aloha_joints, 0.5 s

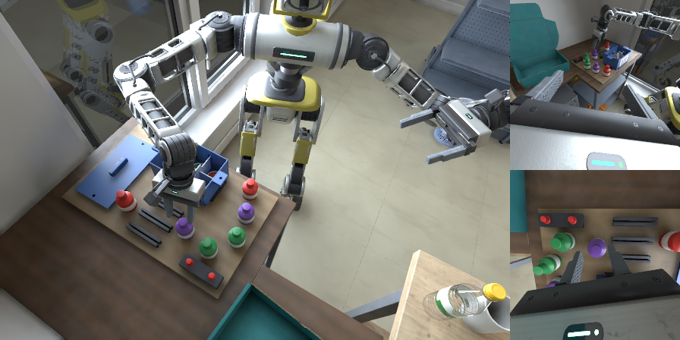R joints 86 41 -79 84 -108 87 51, 573 -231 131, 30 -5 -95, -15 -99 0, 46. L joints 23 59 22 106 -55 90 -47, 386 300 320, 32 -89 -32, -95 -28 -17, 110. Torso joints 407. Base. Camera 853 -41 837, -53 -3 -85, -13 99 5
[0.406, 1.035, 0.379, 1.841, -0.963, 1.564, -0.816, 1.00, 1.507, 0.711, -1.377, 1.472, -1.879, 1.522, 0.893, 0.42, 0.407, 0.000, 0.000, 0.000]

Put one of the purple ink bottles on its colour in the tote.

[0.407, 1.034, 0.378, 1.841, -0.963, 1.564, -0.817, 1.00, 1.476, 0.717, -1.389, 1.486, -1.911, 1.483, 0.909, 0.42, 0.407, 0.000, 0.000, 0.000]
